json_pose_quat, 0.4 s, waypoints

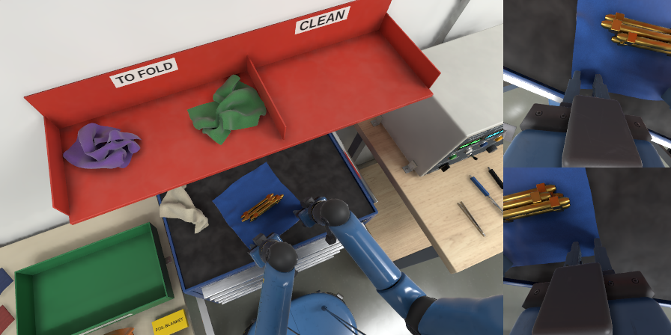R 478 -94 19, 39 11 -91, 27 -96 0, 26. L 427 82 20, 40 12 -91, 28 -96 0, 26. Base. Camera 238 157 991, 42 -14 -90, -37 -93 -2
{"right": {"position": [0.478, -0.094, 0.019], "rotation": [0.030, -0.969, -0.135, -0.206], "gripper": 0.026}, "left": {"position": [0.427, 0.082, 0.020], "rotation": [0.032, -0.967, -0.138, -0.210], "gripper": 0.026}, "base": [0.000, 0.000, 0.000]}

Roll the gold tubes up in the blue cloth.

{"right": {"position": [0.478, -0.090, 0.015], "rotation": [0.027, -0.969, -0.136, -0.203], "gripper": 0.023}, "left": {"position": [0.430, 0.079, 0.016], "rotation": [0.029, -0.968, -0.139, -0.207], "gripper": 0.023}}
